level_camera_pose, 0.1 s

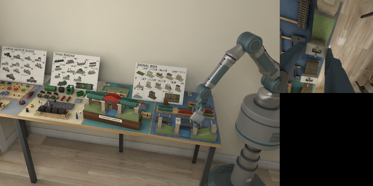R 419 990 1264, -2 100 -7, -16 -7 -98, 57. Base. Camera 1102, 3 52 86, 100 -5 0
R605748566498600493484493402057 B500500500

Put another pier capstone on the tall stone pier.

R605748566498600493484493402067
